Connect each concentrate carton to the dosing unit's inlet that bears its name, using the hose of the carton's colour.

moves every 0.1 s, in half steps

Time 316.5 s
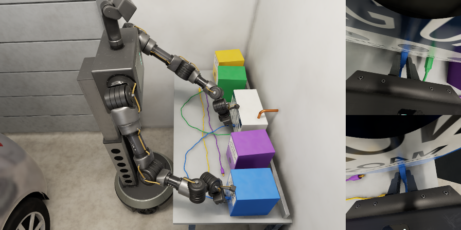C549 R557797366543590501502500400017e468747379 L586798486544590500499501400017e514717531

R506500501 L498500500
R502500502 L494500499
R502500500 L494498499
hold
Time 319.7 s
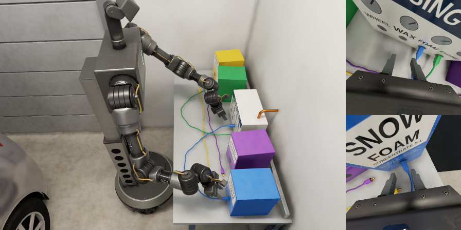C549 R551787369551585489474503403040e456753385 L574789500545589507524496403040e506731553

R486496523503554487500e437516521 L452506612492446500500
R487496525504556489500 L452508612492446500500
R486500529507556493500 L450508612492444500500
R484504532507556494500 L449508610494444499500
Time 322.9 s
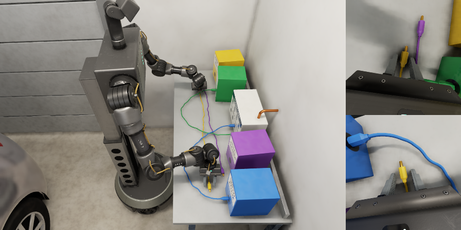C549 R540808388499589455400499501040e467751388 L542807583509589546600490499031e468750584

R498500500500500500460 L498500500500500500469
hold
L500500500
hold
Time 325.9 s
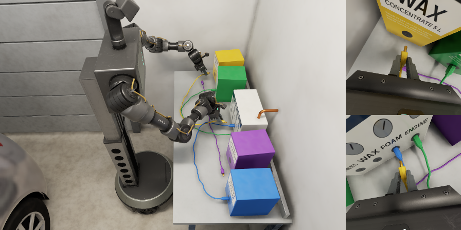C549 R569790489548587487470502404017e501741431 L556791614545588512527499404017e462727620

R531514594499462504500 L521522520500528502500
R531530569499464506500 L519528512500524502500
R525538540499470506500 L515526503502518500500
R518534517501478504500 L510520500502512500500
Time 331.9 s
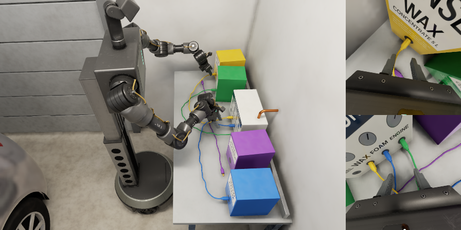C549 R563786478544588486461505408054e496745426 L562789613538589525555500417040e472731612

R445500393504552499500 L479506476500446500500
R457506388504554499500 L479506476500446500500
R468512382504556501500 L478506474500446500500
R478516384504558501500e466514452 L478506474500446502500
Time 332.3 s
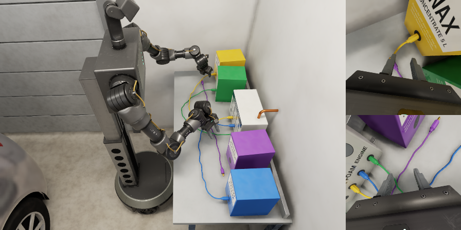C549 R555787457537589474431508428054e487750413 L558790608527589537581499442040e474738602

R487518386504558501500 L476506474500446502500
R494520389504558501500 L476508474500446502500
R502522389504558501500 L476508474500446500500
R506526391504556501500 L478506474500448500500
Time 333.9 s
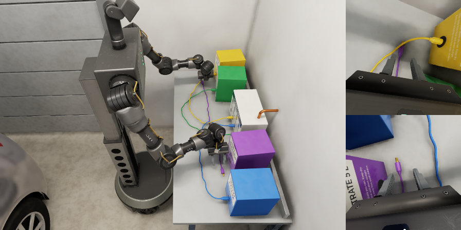C549 R556798415510591459401508494051e482750401 L552795600501589546600496506040e479745583

R510530488493502504500 L508538521498500502500
R508530488495500503500 L497540523499500506500e517480523
R506528489495500505500 L492538522499500506500
R502528487497500507500 L484534522499500504500
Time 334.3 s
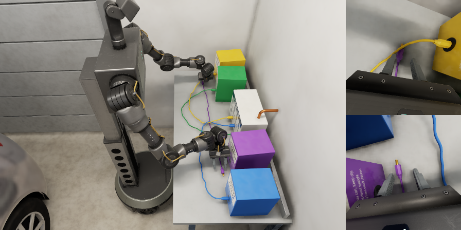C549 R558804413507589455400505494051e485749401 L552803604498589546600499506040e482742588

R500526488498500509500 L479528517
R500520490499500506500 L482526510
R500514492499500504500 L491524504
R501508494500500502500 L498516500
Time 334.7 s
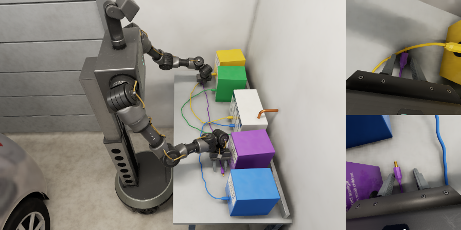C549 R558808411503589455400500494051e486748403 L549808606497589545600500506040e480741590

hold
hold
hold
R498498500500500500460 L500502500500500500460
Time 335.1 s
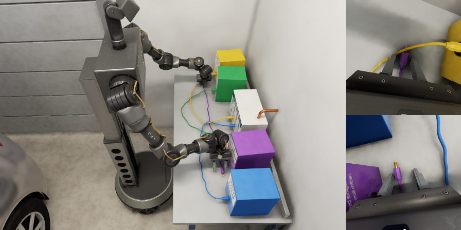C549 R558808410503589455400500494051e486748403 L549808606497589545600500506040e480741590

R498500500500500500460
R500500500500500500460 L500500500
R500500500500500500460
R500498500500500500470
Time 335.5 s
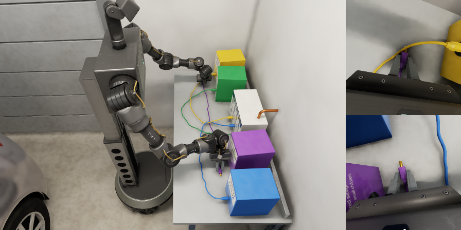C549 R558808411503589455400500494018e486749403 L549808606497589545600500506017e480741590

hold
R500500500
hold
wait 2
R497486505500494500500 L502498479
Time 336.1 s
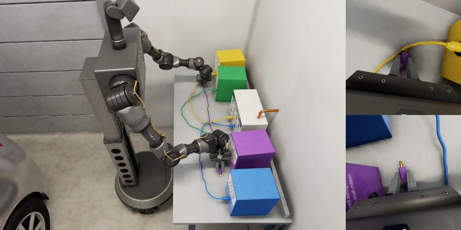C549 R558808411503589455400500494017e486749403 L549808606497589545600500506017e480741590

R494470509500488500500 L501492457500502500500
R490454512500478500500 L492478432501508496500
R489448515500472500500 L480460424502518491500
R489450515500462500500 L465444421503534485500
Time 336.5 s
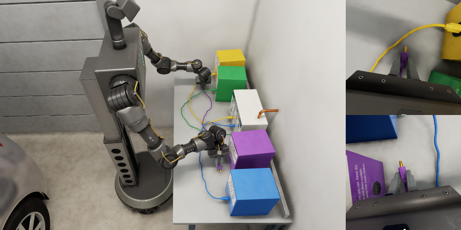C549 R556799413510589456402500479017e483749400 L547803593504589546600496498017e476746585

R491458514500456500500 L458434425505546483500
R494472511500452500500 L467444417505556487500
R498482511500452500500 L485462405505560493500e461520477
R501490506500452500500 L505480393504562499500e493510475
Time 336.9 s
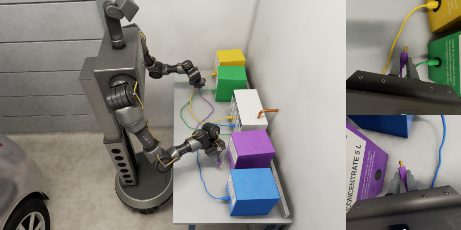C549 R555794416523589461414500449017e478751396 L542793577528586542592489462017e463753581

R505494505500452500500 L515490387505562503500e511506473
R501494506500450500500 L519492384505562505500e521502473
R500492508500450500500 L515492385505562505500e525500472
R498492509500452500500 L515492385503562505500e528496478
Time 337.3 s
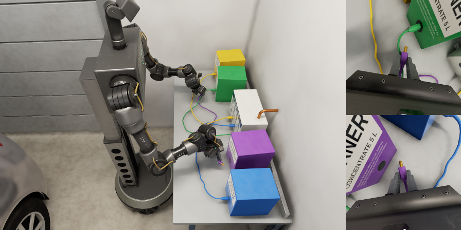C549 R555792417535589471435500424017e471752394 L545791554541586531569493428017e466753576

R500492508500452498500 L514494387505562505500e531494483
R500492508500452498500 L515494387505562505500e536490485
R500494508500452500500 L517494384503562505500e542488487
R500494508500452500500 L532498389503560505500e567470497
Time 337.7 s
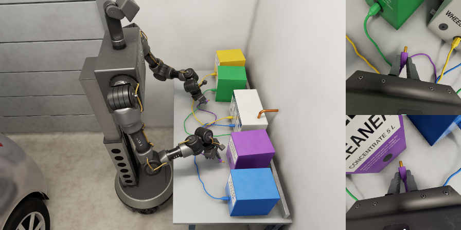C549 R555791418542589482460500409017e464755396 L547790535548586518538498407017e473751573

R500496508500452500500 L551506400501558506500e596448509
R502504508500454500500e485516546 L578518433501546506500
R506512509500456500500e499510535 L601528465499532506500
R510522508498462500500e508502511 L609530492499520504500
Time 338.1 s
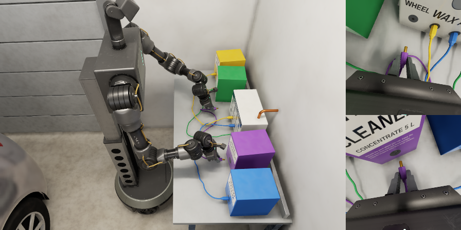C549 R556792420546589497493500400017e461758404 L563794520547588503505501400017e493739575

R514528507500468500500e509498494 L598526500498514502500
R513530505500476500500 L574518501498508502500
R511524502500484500500 L551512502498504500500
R506514501500492500500 L527506503498502500500
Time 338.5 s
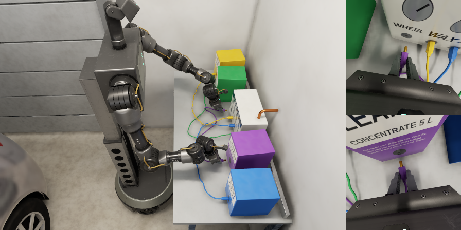C549 R558798421546589504508500400017e463757402 L576798519546589500499500400017e503731572

R502506502
hold
hold
hold
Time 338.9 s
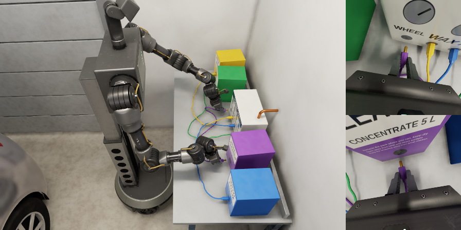C549 R559798421546589504509500400017e463757401 L577798520546589500499500400017e503731572

R509500496 L509500504
R519500494 L520500508
R526498497 L526500507
R525498501 L525500503
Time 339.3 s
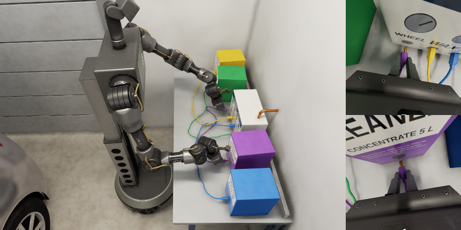C549 R562798420546589504509500400017e466756401 L580798521546589500499500400017e505729571

R523498503 L522500499
R521500502 L523500501
R521500502 L527498501
R523500501 L531498500
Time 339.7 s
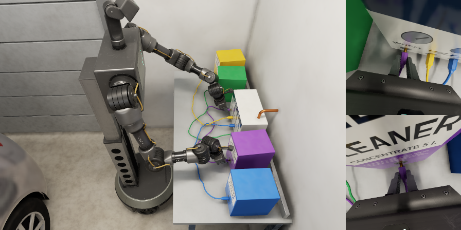C549 R565798421545589504509500400017e470755401 L584798521545589499498500400017e507728569

R542498504500500498500 L541498502
R558498506 L551500502
R554498505 L547500501
L539500502
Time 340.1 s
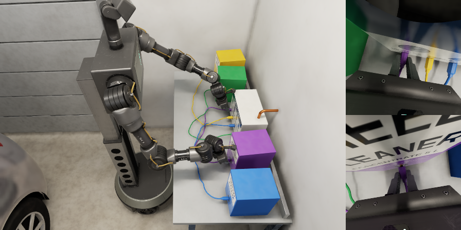C549 R569798421544590504509499400017e475753401 L587798521544590500499501400017e510725564

R529500504 L523500501
R511500502 L507500503
R498500500 L498500502
R494500499 L495500503e493504518
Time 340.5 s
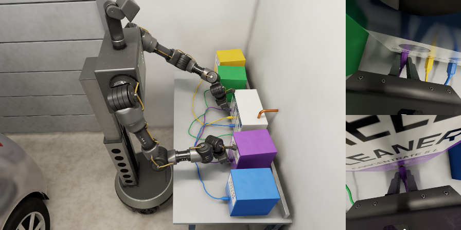C549 R570798421546589504509500400017e474754401 L587798521545589499499500400017e508727567

R494500499 L494500501
hold
hold
R521498502 L509500502
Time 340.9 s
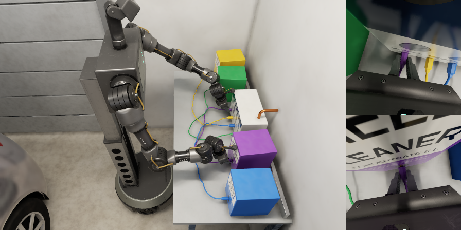C549 R570798421546589504509500400017e473754400 L587798521546589499499500400017e508726568

R542498506 L519500502
R546498505 L521500502
hold
R523500503 L513500502
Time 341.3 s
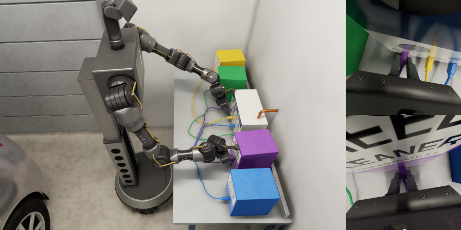C549 R573798421544590504509500400017e478752401 L587798521545589500499500400017e510725565

R506500501 L504500501
R498500500 L500500502
R494498501 L498500502
R494498499 L498500502
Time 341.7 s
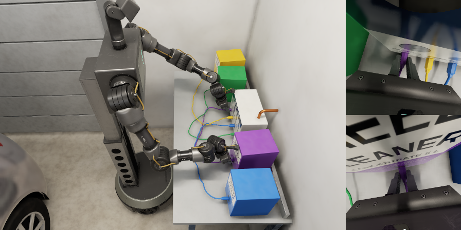C549 R573798421546589504509500400017e476753400 L587798521545589499499500400017e509726567

hold
hold
R498498500
hold
hold
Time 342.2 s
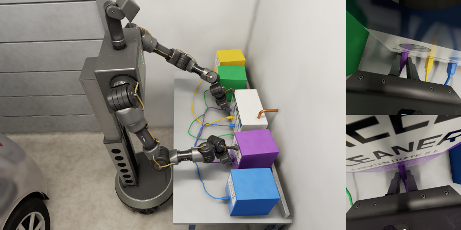C549 R573798421546589504509500400017e476753400 L587798521546589499499500400017e508726567

hold
R498498500
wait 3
R498498500500500500533 L498500500500498500533
hold
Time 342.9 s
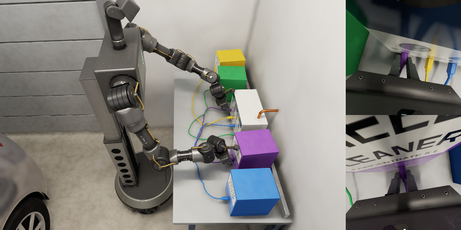C549 R573798421546589504509500400017e476753400 L587798521546589499499500400017e508726567

hold
L498500500502500500500
L500498500
hold
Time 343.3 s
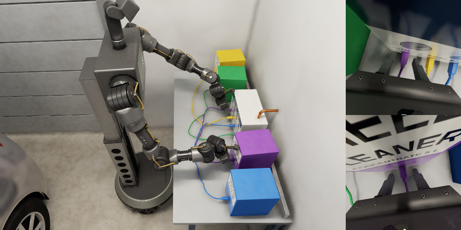C549 R573798421546589504509500400050e476753400 L586798521546589500499501400050e508726567

hold
Re493506518
R500500500e484514542
Re478520562
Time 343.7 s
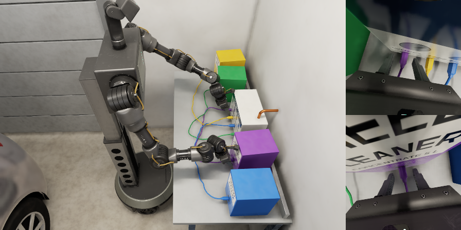C549 R573798421546589505509500400050e475754404 L586798521546589500499501400050e508726567

Re479518566 L500500500
Re482514563
Re485510558
Re489506555
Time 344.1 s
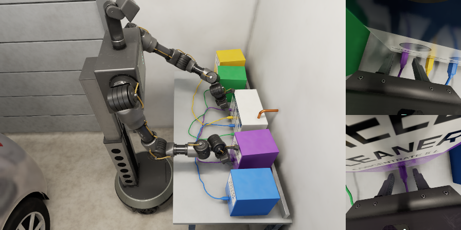C549 R573798421546589505509500400050e471757417 L587798521546589500499501400050e508726567

Re492502553
Re496500552
R494492499 L496492501
R485478499 L488478500
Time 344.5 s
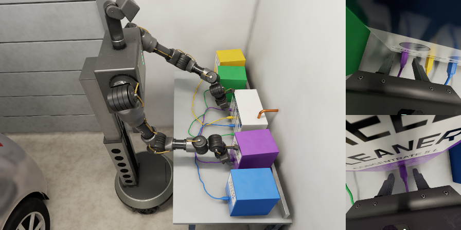C549 R572797421546589505509500400050e470757427 L586797521546589500499501400050e508726567

R473460495 L476462501
R462446495 L463448497
R448440496 L451440498
R438438498 L438438494e480520510
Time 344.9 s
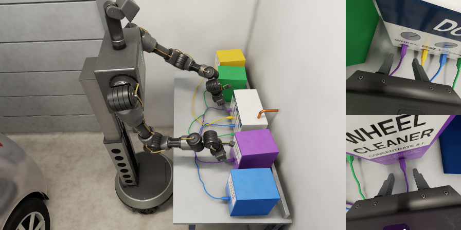C549 R564787421546589504509500400050e465758428 L579787520546589500499500400050e506728571

R432444498 L434442497
R438452496 L438452496e487518488
R450466496e470504514 L456456485498502498500e518480500
R467476497e479502508 L472466481e557422531
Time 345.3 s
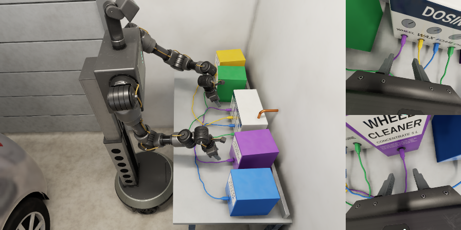C549 R553778420546588504509500400050e458760433 L568777518548588498498499400050e504731571

R479484498e487502505 L477484499500500502500e573390548
R490492500e495500503 L483502516e548418537
Re498500500
hold
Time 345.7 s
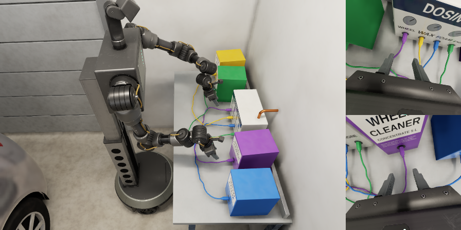C549 R551777420546589504509500400050e456760434 L565777520547589499499500400050e513716578

L500500500500498502500
L500500498
hold
hold
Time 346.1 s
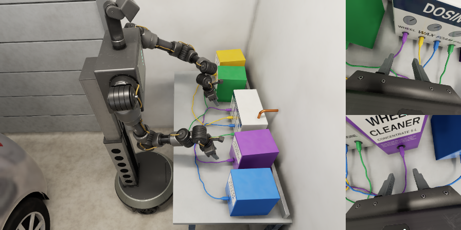C549 R551777420546589504509500400050e456760434 L565777520546589500500500400050e513716577

hold
hold
hold
hold
hold
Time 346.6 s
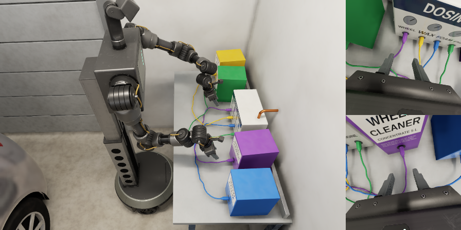C549 R551777420546589504509500400050e456760434 L565777520546589500500500400050e513716577

hold
hold
hold
hold
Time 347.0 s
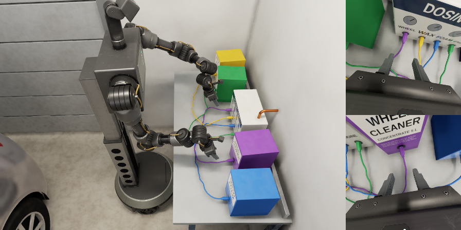C549 R551777420546589504509500400050e456760434 L565777520546589500500500400050e513716577

hold
hold
hold
hold
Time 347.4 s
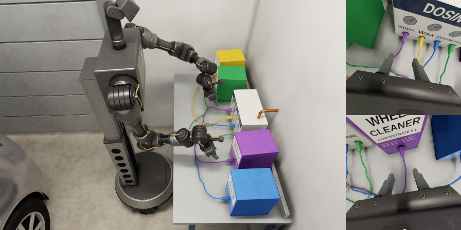C549 R551777420546589504509500400050e456760434 L565777520546589500500500400050e513716577

done
